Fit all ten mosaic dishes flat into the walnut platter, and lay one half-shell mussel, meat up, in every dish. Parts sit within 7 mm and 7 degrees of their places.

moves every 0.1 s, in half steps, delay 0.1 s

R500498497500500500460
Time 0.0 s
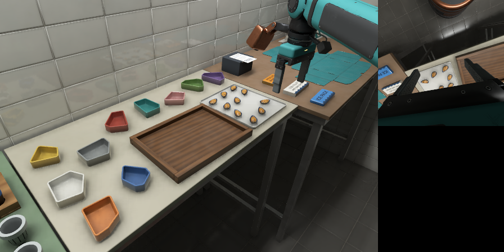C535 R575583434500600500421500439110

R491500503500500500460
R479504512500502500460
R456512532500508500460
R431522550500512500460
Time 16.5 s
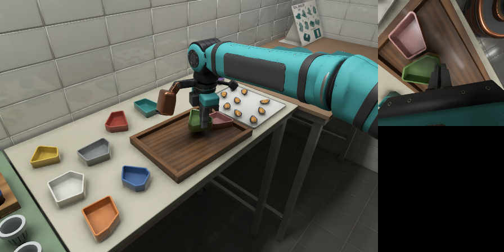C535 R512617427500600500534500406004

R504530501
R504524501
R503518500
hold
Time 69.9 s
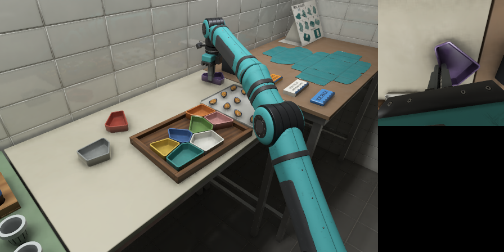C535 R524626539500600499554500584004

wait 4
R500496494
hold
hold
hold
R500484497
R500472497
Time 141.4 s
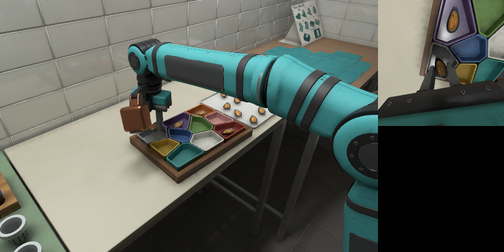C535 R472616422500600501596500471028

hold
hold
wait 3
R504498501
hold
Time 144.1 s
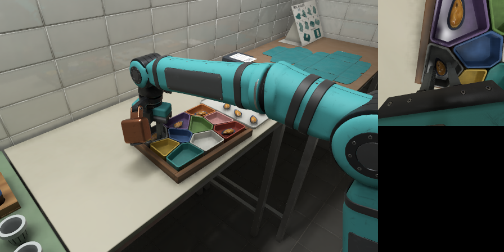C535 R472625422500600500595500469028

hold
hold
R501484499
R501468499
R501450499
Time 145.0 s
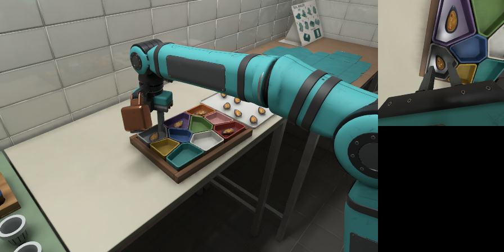C535 R473616423500600500595500469031

R600480584503498500500
R610492594
R614496596501498499505
R614498596500498500500
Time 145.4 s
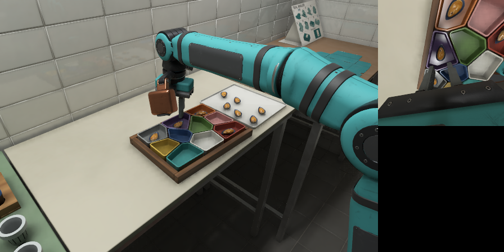C535 R488612436499600500595501470031

R614500596
R614500596501498499500
R615498597501498499500
R614498596501498499500
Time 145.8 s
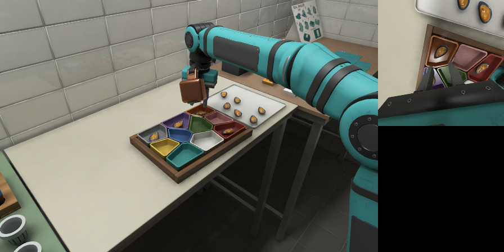C535 R510612456499600500596501471036

R614500596501498499500
R607510591
R596520583501498499500
R570532558
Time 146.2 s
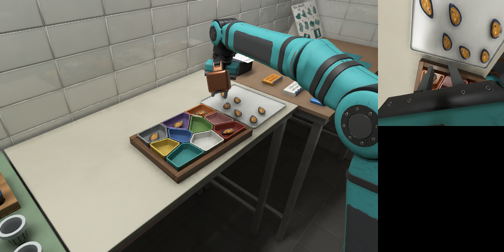C535 R527612471499600500596501473036

R542534535
R518522513
R506510503
hold
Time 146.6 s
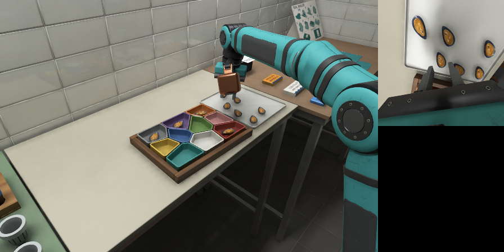C535 R537618479499600500596501473036

hold
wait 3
R496498496
hold
hold
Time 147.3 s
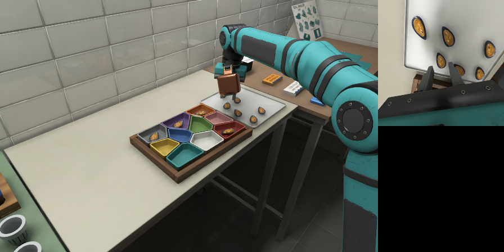C535 R537619479499600500596501473036

hold
R500496497
hold
R500498497
R500508497500498500500
R501522496500494500500
R503536497500494500500
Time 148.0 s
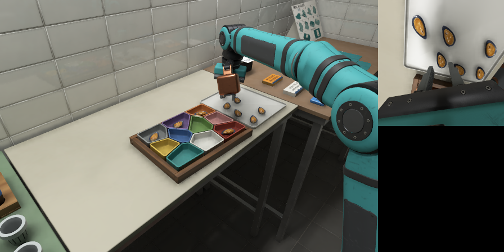C535 R537619479499600500596501473036

R503542497500494500500
R501536499
R500528497
R499516499
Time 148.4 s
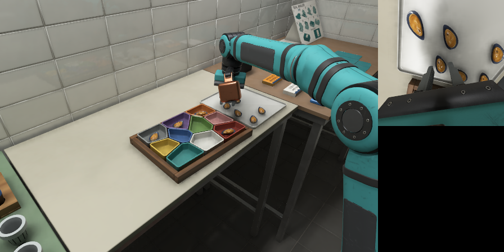C535 R537626479499600500597501477036

R499508499
hold
hold
R499498496500500500497
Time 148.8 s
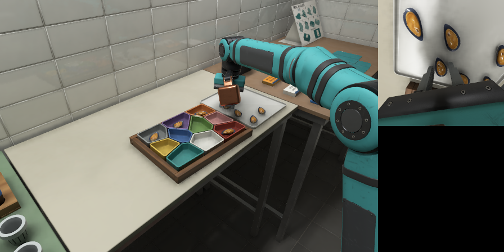C535 R537629479499600500597501477036

hold
hold
R500496497500500500497
hold
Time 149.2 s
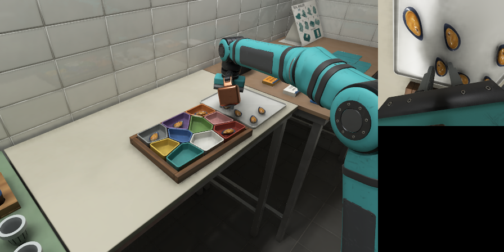C535 R537629479499600500597501477033

R500496497500500500497
hold
R500498497501500499497
hold
hold
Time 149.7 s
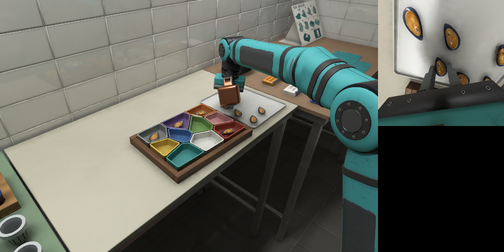C535 R537629479499600500597501477028

hold
hold
R500488497
R500478497
R500464497
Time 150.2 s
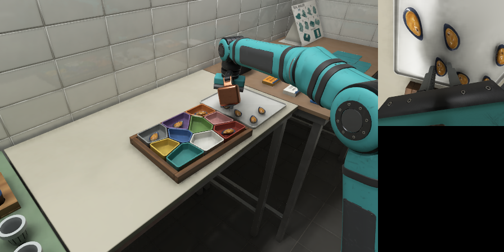C535 R537628479500600500597500477028

R499456496
R493444490500498500500
R484436474
R463440444500496500500
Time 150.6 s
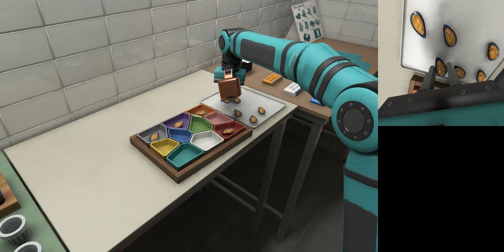C535 R536620478500600500597500477028

R445452414500494500500
R430472393500492500500
R424486384500490500500
R422496381500490500500
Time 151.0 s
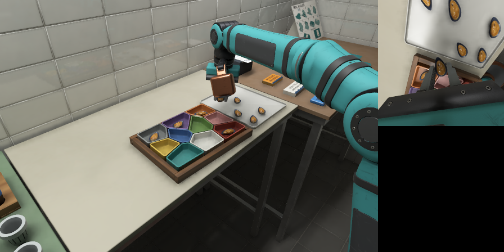C535 R528613466500600500598500480028

R423498382499490501500
R426504388499492501500
R434508400499494501500
R452516424
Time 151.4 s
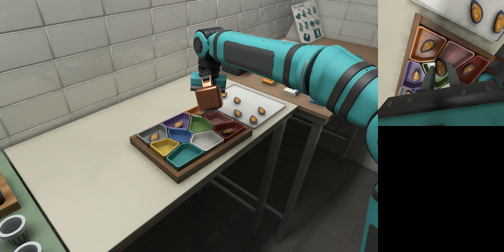C535 R514614444500600500599500486028

R470520451499496501500
R486516477
hold
hold
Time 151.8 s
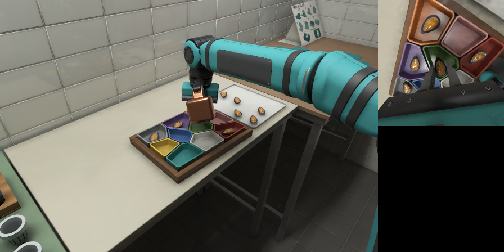C535 R508617435500600500599500488028

hold
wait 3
R503498500
hold
hold
